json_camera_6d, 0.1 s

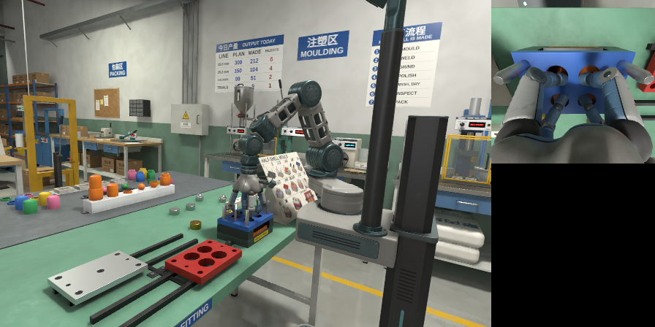R 4 192 992, -5 99 15, -98 -1 -22, 33, tips 0 -26 156, 26 0 156, 0 26 156, -26 0 156. Base. Camera 1207, 5 -99 -15
{"arm": {"position": [0.004, 0.192, 0.992], "rotation": [0.212, 0.153, -0.965, -0.976, -0.015, -0.217], "gripper": 0.033, "thumb": [0.000, -0.026, 0.156], "index": [0.026, 0.000, 0.156], "middle": [0.000, 0.026, 0.156], "ring": [-0.026, 0.000, 0.156]}, "base": [0.000, 0.000, 0.000]}

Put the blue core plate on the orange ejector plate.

{"arm": {"position": [0.005, 0.192, 0.993], "rotation": [0.211, 0.154, -0.965, -0.976, -0.016, -0.216], "gripper": 0.033, "thumb": [0.000, -0.028, 0.156], "index": [0.029, 0.000, 0.157], "middle": [0.000, 0.028, 0.156], "ring": [-0.028, 0.000, 0.156]}, "base": [0.000, 0.000, 0.000]}
